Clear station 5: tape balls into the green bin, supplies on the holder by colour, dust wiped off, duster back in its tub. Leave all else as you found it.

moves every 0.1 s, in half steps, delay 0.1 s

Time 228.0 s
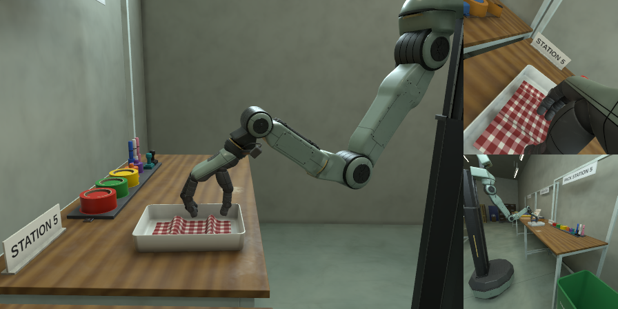C512 R483584452500600500400500495058t520517649i527595650m505595650r484596645e587563484

R500544500m500495500
R500524500t500504500i501495500m500495500r500495500
Rt500504500i501495500m500495500r500495500
Ri500495500m500495500r500495500
Rt500504500i500495500m500495500r500495500
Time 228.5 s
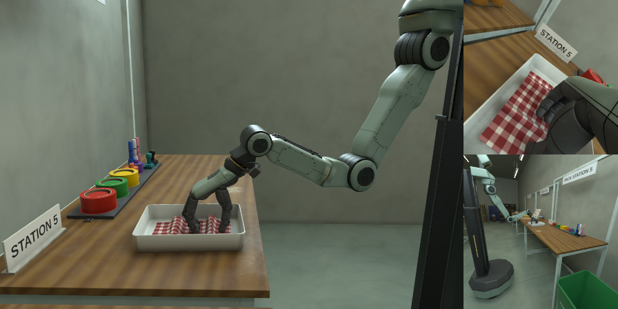C512 R483594452500600500400500496046t520523649i527588650m505588650r484589646e590565485

Rt500504500i500495500m500495500r500495500
Rt500504500i500495500m500495500r500495500
Rt500504500i500495500m500495500r500495500
Rt500504500i500495500m500495500r500495500
Rt500505500i500494500m500495500r500495500
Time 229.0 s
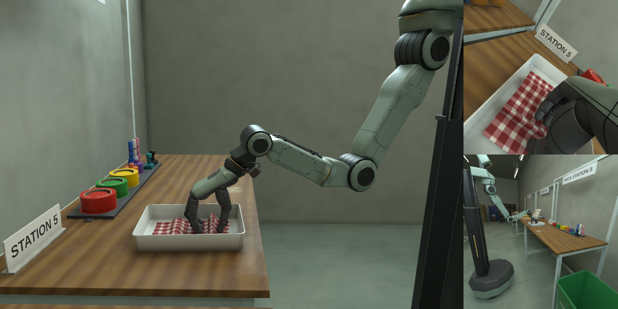C512 R483594452500600500400500496033t520528649i527580650m505580650r484581645e590565485

Rt499505500i500494500m500495500r500495500
Rt499505500i500494500m500495500r500495500
Rt500505500i500494500m500495500r500495500
Rt500505500i500494500m500495500r500495500
Rt500505500i500494500m500495500r500495500
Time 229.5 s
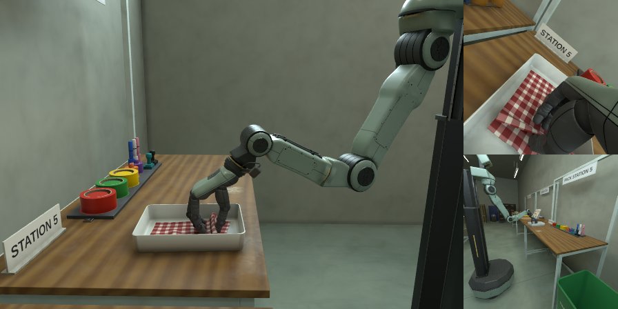C512 R483594452500600500400500496017t519535649i527572650m505572650r484573646e590565485

Rt500505500i500494500m500495500r500495500
Rt500505500i500494500m500495500r500495500
Rt500505500i500493500m500495500r500495500
Rt500505500i500493499m500495500r500495500
Rt500505500m500494500r500495500
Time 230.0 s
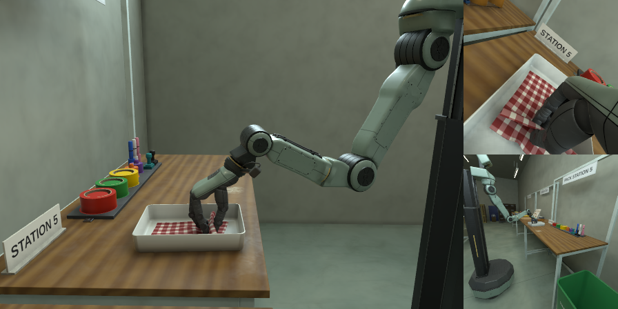C512 R483594452500600500400500496002t520543649i527563651m505565650r484566646e590565485

Rt500506500m500495500r500495500
Rt500508499r500496500
Rt501513496i499491497m500497498
Rt502524491i498485494m501493496
R500498500t503532486i498480491m501491495
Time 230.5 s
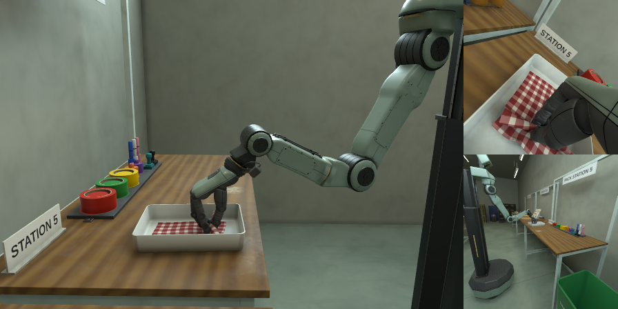C512 R483594452500600500400500496000t519545650i528562651m505559650r484559646e590565485

R500480500
R500460500
R500442500
R500428500
R500408500
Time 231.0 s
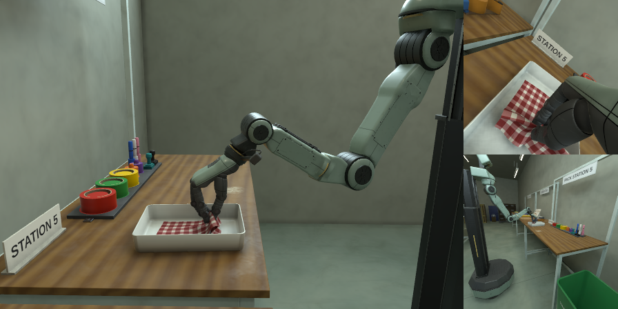C512 R483584452500600499400500496000t519547649i527562651m505558650r484559646e588563484

R500396500
R498390500
R498390500
R500406500
R500426500
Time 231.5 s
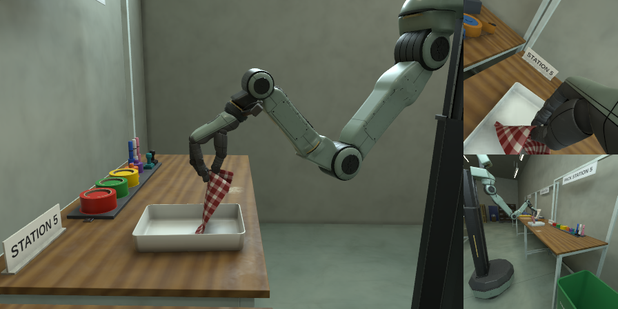C512 R483555452500600499400500496000t519547649i527562651m505558650r484559646e576555480

R500460500
hold
hold
hold
hold
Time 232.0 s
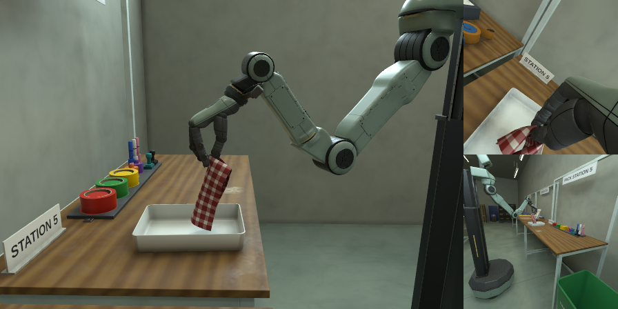C512 R483548452500600500400500496000t519547649i527562651m505558650r484559646e571550478

R500498500
hold
hold
hold
hold
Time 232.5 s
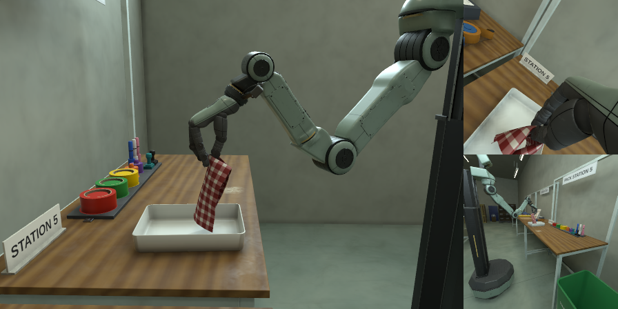C512 R483547452500600500400500496000t519547649i527562651m505558650r484559646e571550478

hold
R505500535
R508500570
R512500597
R514502611
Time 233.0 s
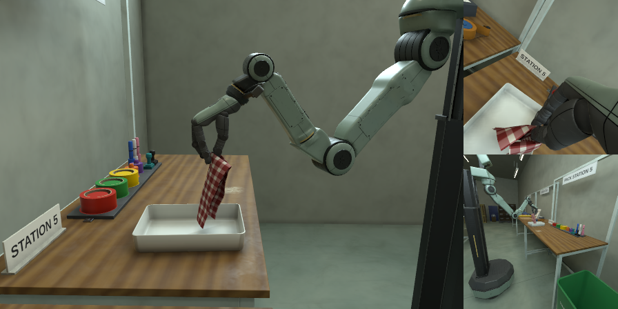C512 R484547462500600500400500496000t519547649i527562651m505558650r484559646e572552482

R515508616
R516516612
R515530603
R512544595
R512558583
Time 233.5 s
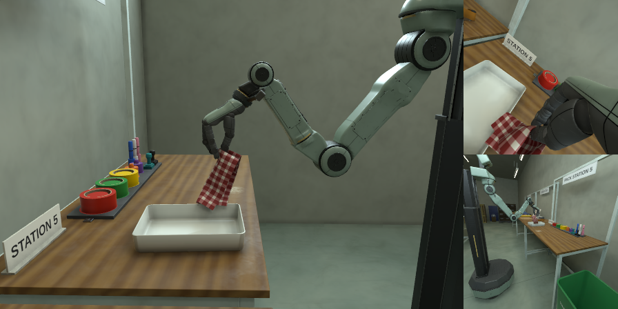C512 R489553492500600499400500496000t519547649i527562651m505558650r484559646e576558499

R509568574
R508576570
R508578566
R511576564
R509572560
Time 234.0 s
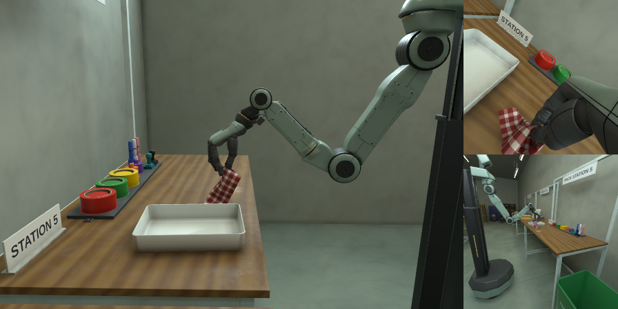C512 R491573513501600499400500495000t519547649i527562651m505558650r484559646e588565508

R507560550
R506548539
R505542533
R505542533
R505542533
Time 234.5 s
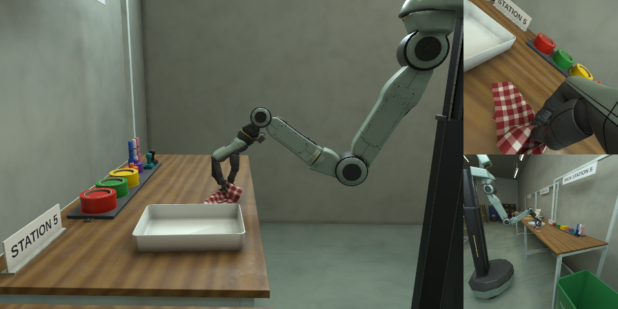C512 R493588525500600499400500496000t519547649i527562651m505558650r484559646e597569512

R504536527
R502522516
R501508504
hold
R500504500
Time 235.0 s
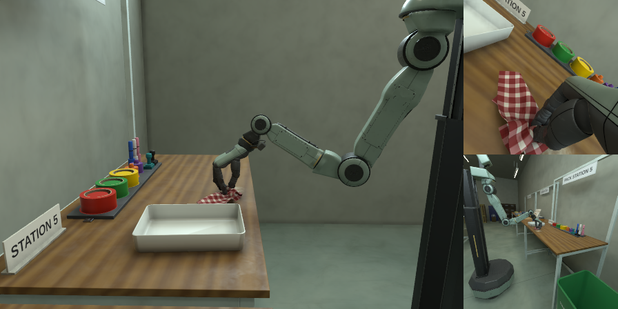C512 R494594530500600499400500496000t519547649i527562651m505559650r484559646e599570513

R499504504
R500504524502500498500
R501504545
R502504557
R499504559
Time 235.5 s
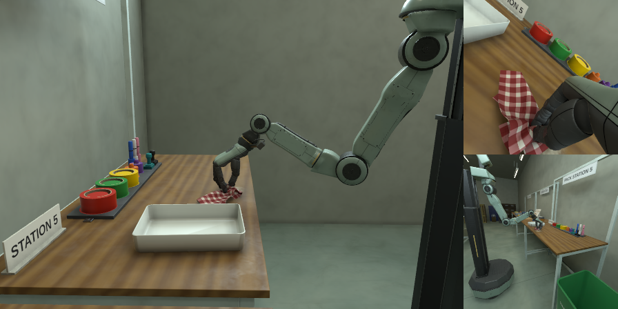C512 R494594536500600500400500495000t519547649i527562651m505559650r484559646e599569515

R500504557
R500506557
R502506557
R502504557
R506504555
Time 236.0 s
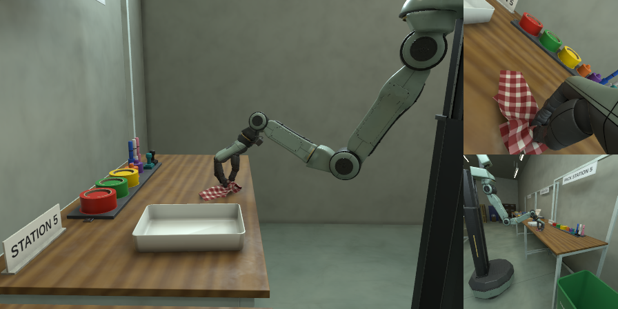C512 R494594552500600500400500495000t519547649i527562651m505559650r484559646e596567522

R515506551
R532504529
R546504505
R538506479
R523506457
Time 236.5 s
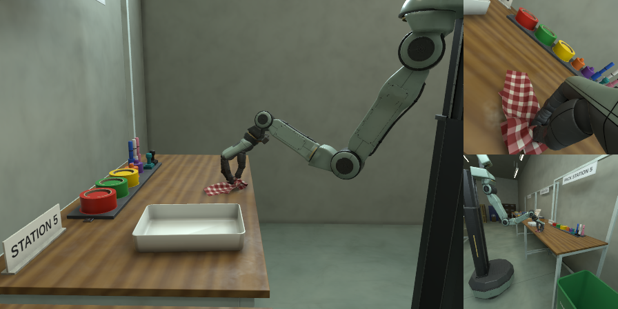C512 R501594560500600500400500496000t519547649i527562651m505559650r484559646e599568525

R510506445500498498500
R503506442
R501508441
R501508441
R501506441
